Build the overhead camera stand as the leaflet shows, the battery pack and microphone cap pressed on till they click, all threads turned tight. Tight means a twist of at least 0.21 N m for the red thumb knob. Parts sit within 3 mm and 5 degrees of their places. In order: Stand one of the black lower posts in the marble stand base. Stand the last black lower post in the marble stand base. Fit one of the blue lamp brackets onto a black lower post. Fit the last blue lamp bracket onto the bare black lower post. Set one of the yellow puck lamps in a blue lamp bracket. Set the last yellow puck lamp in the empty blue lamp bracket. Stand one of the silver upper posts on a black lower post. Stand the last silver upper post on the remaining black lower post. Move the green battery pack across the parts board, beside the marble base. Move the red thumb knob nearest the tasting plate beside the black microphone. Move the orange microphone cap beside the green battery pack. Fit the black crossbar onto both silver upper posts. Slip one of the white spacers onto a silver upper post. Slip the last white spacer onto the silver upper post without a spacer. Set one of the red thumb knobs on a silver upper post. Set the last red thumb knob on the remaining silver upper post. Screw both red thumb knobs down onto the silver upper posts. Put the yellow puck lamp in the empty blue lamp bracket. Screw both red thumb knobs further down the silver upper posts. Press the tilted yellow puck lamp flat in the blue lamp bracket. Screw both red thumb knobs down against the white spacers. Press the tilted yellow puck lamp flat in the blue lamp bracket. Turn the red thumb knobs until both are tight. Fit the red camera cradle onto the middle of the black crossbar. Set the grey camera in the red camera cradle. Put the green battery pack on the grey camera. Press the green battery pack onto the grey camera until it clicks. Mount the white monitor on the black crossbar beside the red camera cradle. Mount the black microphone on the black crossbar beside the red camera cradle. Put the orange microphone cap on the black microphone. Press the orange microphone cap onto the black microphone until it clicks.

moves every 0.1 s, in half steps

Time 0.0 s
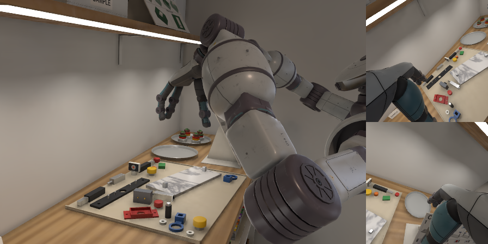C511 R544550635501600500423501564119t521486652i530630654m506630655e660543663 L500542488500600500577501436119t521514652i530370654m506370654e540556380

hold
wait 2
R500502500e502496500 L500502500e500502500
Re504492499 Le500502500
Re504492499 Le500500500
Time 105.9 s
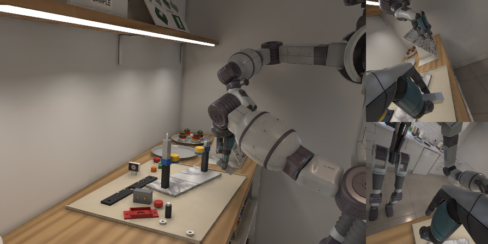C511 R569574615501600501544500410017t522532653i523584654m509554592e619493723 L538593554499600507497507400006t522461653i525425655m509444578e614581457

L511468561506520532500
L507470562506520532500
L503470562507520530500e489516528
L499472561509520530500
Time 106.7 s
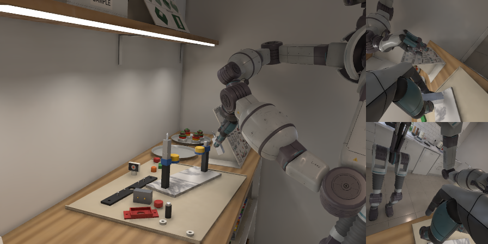C511 R569574615501600501544500410017t522532653i523584654m509554592e619493723 L535580581460588525464510407006t522461653i525425655m509444578e608586469

L483476562513520529500e485516538
L481478562513520529500e487514536
L482478556511520528500e488510532
L484482554511518526500
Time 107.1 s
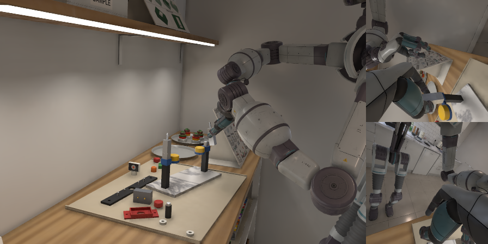C511 R569574616501600501544500410017t522532653i523584654m509554592e619492723 L531575594448576539449508415006t522461653i525425655m509444578e605589477

L485488548512516523500t505478493i502520493
L486492544511514520500
L490498533507510518500
L492504521504506511500
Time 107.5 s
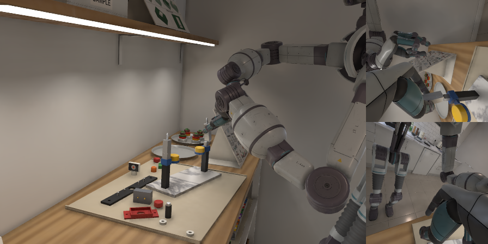C511 R569574616501600501544500410017t522532653i523584654m509554592e619492723 L528574603442566548440506420006t524461653i524425655m509444578e603590482

L498506510503504505500
L499502504502502502500
hold
hold
L500498498499502504500
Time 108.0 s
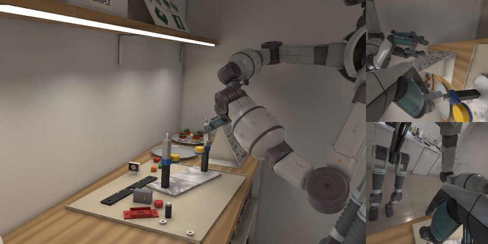C511 R569574615501600501544500410017t522532653i523584654m509554592e619492723 L528574604442564550439506421006t525461653i524425655m509444578e603591482

L500498498497504508500
L500498500496506509500
L500500500496508509500t501478493
L500500500494506509500
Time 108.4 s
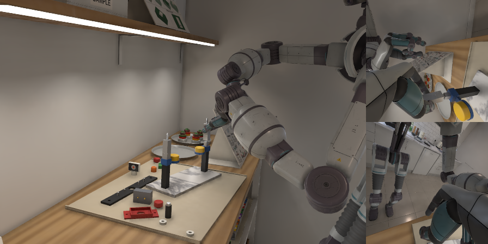C511 R569574615501600501544500410017t522532653i523584654m509554592e619492723 L528574604440562551436500423006t524461653i524425655m509444578e602590481

L500500498495506507500
hold
L500500500500502502500
hold
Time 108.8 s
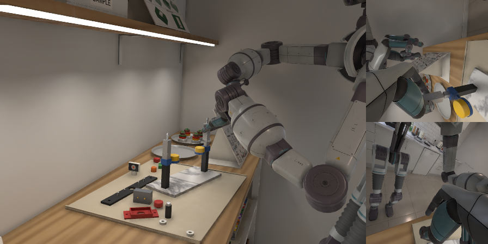C511 R569574615501600501544500410017t522532653i523584654m509554592e619493723 L528574603439561551434496425006t524461653i524425655m509444578e601589480

hold
L500502500500498500500
L502506500
L502508500
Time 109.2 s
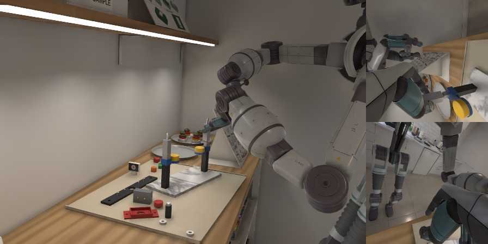C511 R569574615501600501544500410017t522532653i523584654m509554592e619492723 L528575604438560550434496425006t524461653i524425655m509444578e602589480

L500510500
L500512500
L500512500
hold
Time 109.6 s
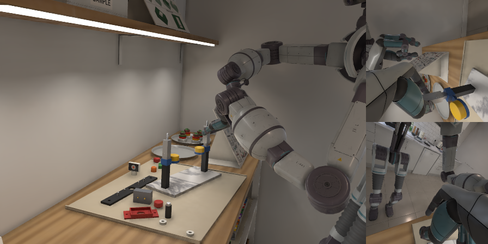C511 R569574615501600501544500410017t522532653i523584654m509554592e619493723 L528577604438561550434496425006t524461653i524425655m509444578e603590480

hold
hold
L500512500e509508504
L500522500500498500500
L500520500
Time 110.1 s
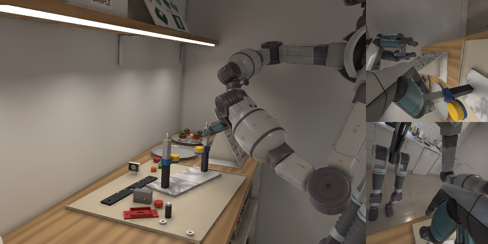C511 R569575615501600501544500410017t522532653i523584654m509554592e619493723 L528580604438561550434496425006t524461653i524425655m509444578e605591481

hold
hold
hold
L500502500t501484495i503516495
L500504500502502500500t500494499i501506499
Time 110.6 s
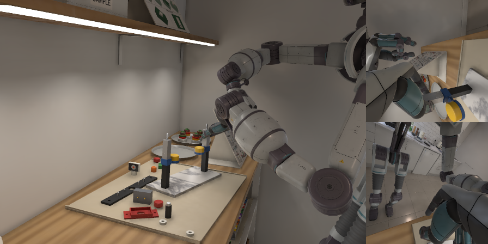C511 R569574615501600501544500410017t522532653i523584654m509554592e619493723 L528580604438560550435496424006t524461653i524424655m509444578e605591480

Lt500501500i500499500
hold
L498502500t500501500
L498500500i500499500
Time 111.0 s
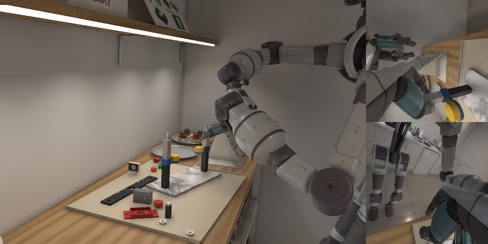C511 R569574615501600501544500410017t522532653i523584654m509554592e619493723 L528581604438560551434496425010t523463654i524423655m509444578e605591480

L498484500t500502500i499497500
L498466500500498500500t500506499i499493499m500502503
L487444504499494496500t499505499m500501505
L474438511496488489500t499500500i500500499m500501510e445484535
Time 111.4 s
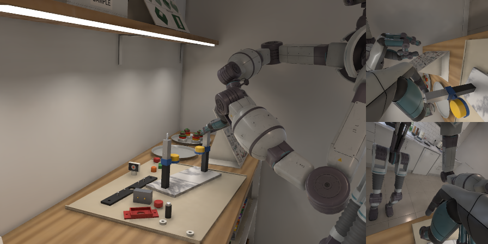C511 R569574615501600501544500410017t522532653i523584654m509554592e619493723 L527575604438561550436497424016t523467653i523417654m509446581e601589481

L454462520493482482500t499501500i500499500m500500510e442488552
L438500525492476476500t499504500i500496500m500500503
L432530528492472474500t499508500i499492501m500500503
L432544526492470474500t499510500i498490500m500500503
